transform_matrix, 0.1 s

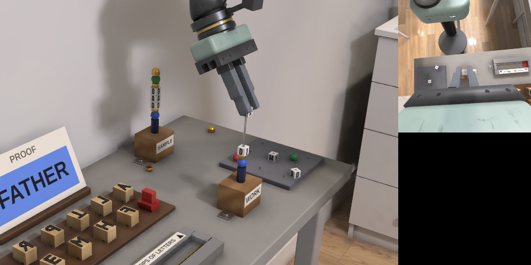R 466 165 186, -52 1 -85, 1 100 0, 14. Camera 11 1036 572, 48 -77 -41, -84 -55 5
matrix: -0.854 0.011 -0.520 0.466 0.007 1.000 0.009 0.165 0.520 0.004 -0.854 0.186; gripper: 0.014

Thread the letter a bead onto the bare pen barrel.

matrix: -0.855 0.011 -0.519 0.466 0.007 1.000 0.010 0.165 0.519 0.005 -0.855 0.172; gripper: 0.011
